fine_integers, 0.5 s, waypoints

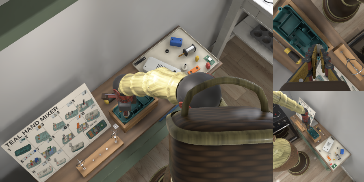R 431 233 162, 1 1 -100, -95 32 -1, 9. Base. Camera -38 339 1439, 39 -13 -91, -33 -94 -1
43089,23324,16152,-18317,25393,-21,850,0,0,0

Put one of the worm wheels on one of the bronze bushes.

43089,23324,14752,-18319,25392,-26,605,-25,-4,8
